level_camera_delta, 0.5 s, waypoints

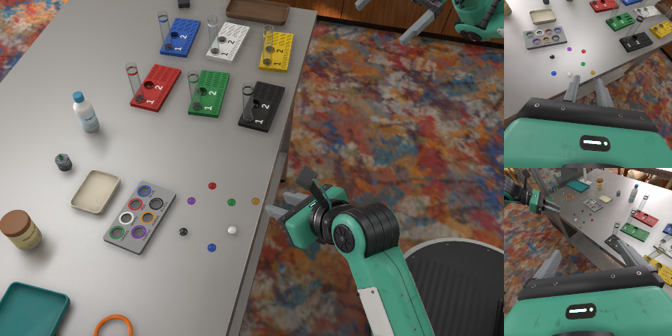R 254 557 754, -71 52 -48, -59 -6 81, 110. L 52 705 426, -51 63 59, 76 2 64, 32. Camera 1692, 0 81 58, 100 0 0

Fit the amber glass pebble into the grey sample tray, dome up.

R500500501500500500500 L467581580500500496500
